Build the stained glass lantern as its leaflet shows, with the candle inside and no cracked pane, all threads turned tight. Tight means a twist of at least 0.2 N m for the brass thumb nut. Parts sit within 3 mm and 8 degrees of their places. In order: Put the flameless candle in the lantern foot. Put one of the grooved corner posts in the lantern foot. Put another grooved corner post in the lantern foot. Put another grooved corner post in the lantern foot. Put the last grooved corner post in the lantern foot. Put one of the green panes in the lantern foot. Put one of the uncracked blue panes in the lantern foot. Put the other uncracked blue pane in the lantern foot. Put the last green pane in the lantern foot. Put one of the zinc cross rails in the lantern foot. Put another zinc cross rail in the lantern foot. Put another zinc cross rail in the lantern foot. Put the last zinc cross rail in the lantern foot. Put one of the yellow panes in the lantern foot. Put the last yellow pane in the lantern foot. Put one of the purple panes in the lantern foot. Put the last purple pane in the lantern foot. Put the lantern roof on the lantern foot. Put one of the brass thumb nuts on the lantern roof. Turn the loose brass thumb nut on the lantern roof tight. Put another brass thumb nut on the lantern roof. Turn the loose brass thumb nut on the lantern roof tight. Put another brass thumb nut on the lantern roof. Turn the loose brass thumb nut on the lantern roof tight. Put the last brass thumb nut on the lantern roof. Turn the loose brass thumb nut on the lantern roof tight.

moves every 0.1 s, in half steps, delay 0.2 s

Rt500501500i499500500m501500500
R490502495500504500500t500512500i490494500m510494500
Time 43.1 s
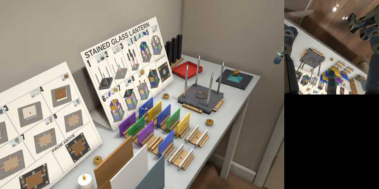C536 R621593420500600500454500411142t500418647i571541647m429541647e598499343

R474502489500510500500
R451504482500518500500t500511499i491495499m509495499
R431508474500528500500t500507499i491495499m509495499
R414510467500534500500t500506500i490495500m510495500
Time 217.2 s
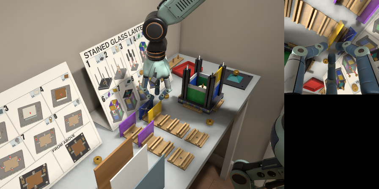C536 R507630425501600500421501562020t500482647i515509646m485509647e574514415

hold
hold
hold
R499508499
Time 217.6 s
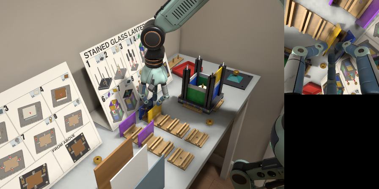C536 R506635425500600500421500561020t500482647i515509646m485509647e571517416

R499516499
R499520499
R501520499
R501520499
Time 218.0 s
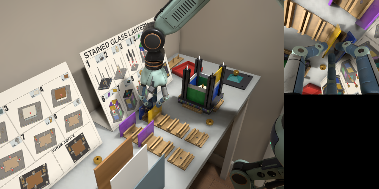C536 R506637425500600500421500561020t500482647i515509646m485509647e571517416

R500518500
hold
hold
R500500500t500505500i496498500m504497500
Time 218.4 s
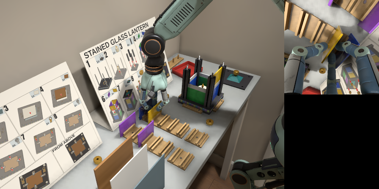C536 R506641425500600500421500561020t500482647i515509646m485509647e569519416

hold
Rt500505500i496498500m504497500
Rt500505500i496498500m505497500
Rt500505500i496498500m505498500
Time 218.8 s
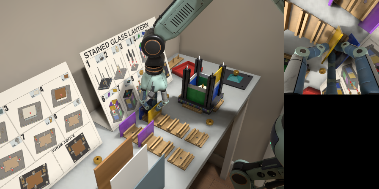C536 R506641425500600500421500561013t500486647i512507646m487507647e568519416

Rt500501500i496497500m505497500
Rt500499500i500499500m505496500
Rm506496499
Rt500508496i494496496m506496495
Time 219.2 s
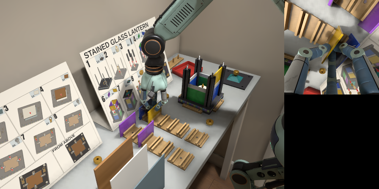C536 R506641425500600500421500561006t500488647i509506647m491506648e568519416

Rt500514494i486492492m512492491
Rt500517491i482490488m516490487
Rt500515492i484490489m516489488
hold
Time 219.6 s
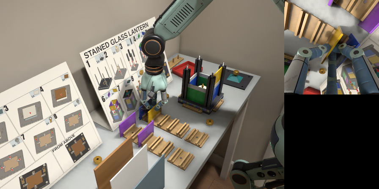C536 R506641425500600500421500561001t500490647i507505646m495505646e568519416

Rm515489489
hold
R500498500
R500484500
R501468501
R508456503
R517450507
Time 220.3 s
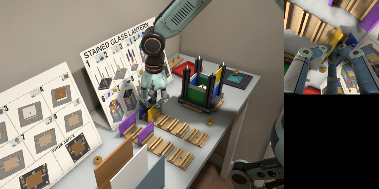C536 R506639425500600500421500561001t500490646i506505645m495505646e569519416

R533442510
R549434515
R560428519
R564422520
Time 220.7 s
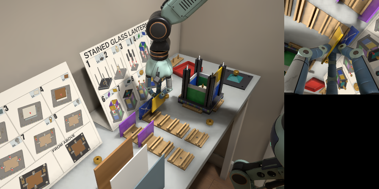C536 R511627427500600500421500561001t500490646i506505645m495505646e577512416

R565422522
R565422527
R562428539
R558436550
